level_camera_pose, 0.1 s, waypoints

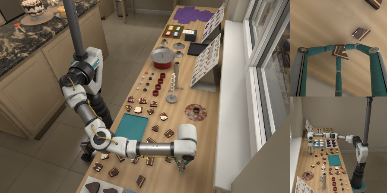R 142 956 406, 1 100 -1, 24 1 97, 35, tips 0 -22 200, 22 14 199, -21 12 199. Base. Camera 1002, -4 72 69, 100 5 0
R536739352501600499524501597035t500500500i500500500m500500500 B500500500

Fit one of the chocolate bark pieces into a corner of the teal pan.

R513738366500600500419500558021t500506499i494495498m505497499
